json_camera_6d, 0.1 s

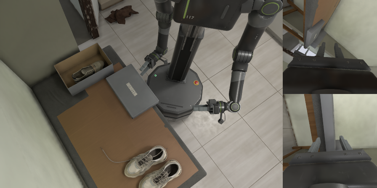R 5 -149 1532, -64 74 -21, -7 -32 -94, 65. L 302 79 1305, -99 5 9, -8 20 -98, 30. Camera 1381, 2 -38 -92
{"right": {"position": [0.005, -0.149, 1.532], "rotation": [0.768, 0.586, -0.259, -0.070, -0.325, -0.943], "gripper": 0.065}, "left": {"position": [0.302, 0.079, 1.305], "rotation": [0.065, 0.979, 0.195, -0.078, 0.200, -0.977], "gripper": 0.030}}

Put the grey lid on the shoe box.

{"right": {"position": [0.003, -0.148, 1.531], "rotation": [0.767, 0.587, -0.258, -0.069, -0.324, -0.944], "gripper": 0.060}, "left": {"position": [0.301, 0.079, 1.305], "rotation": [0.065, 0.979, 0.195, -0.078, 0.200, -0.977], "gripper": 0.030}}
